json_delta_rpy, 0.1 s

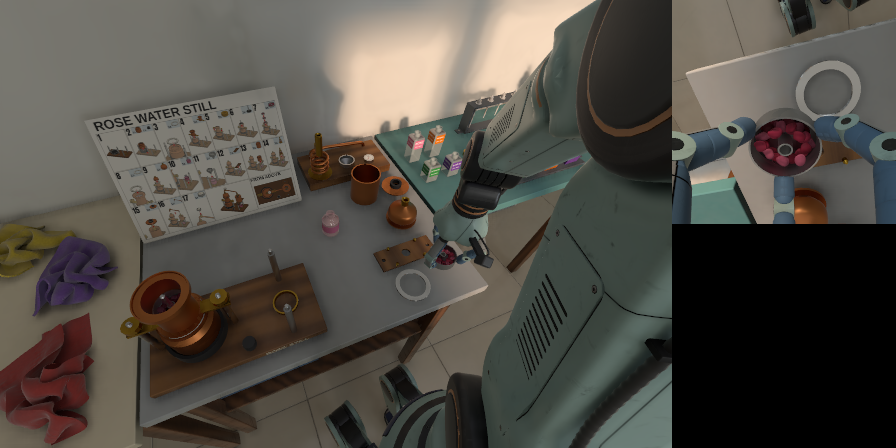R 218 -206 96, 1 -1 -100, 81 59 0, 52, tips 0 -33 146, 30 18 146, -30 17 147. Base. Camera 42 171 627, 53 -33 -78, -52 -85 0

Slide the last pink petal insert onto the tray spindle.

{"arm": {"position": {"x": 5.9, "y": 21.3, "z": 7.4}, "rotation": {"roll": 0.0, "pitch": -0.1, "yaw": 0.7}, "grip": 0.26}}
